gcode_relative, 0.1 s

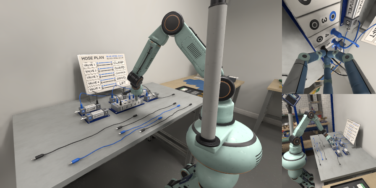R 498 78 934, 50 -49 -71, 50 -51 70, 5, tips 0 -18 146, 7 -2 143, -5 -3 142. Base. Camera -249 714 1321, 69 -63 -36, -66 -75 3

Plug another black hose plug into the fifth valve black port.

G91 G1 X0.4 Y0.2 Z-3.1 A0.0 B0.0 C0.0 S10.9
M100 (index) -0.1 -1.0 0.3
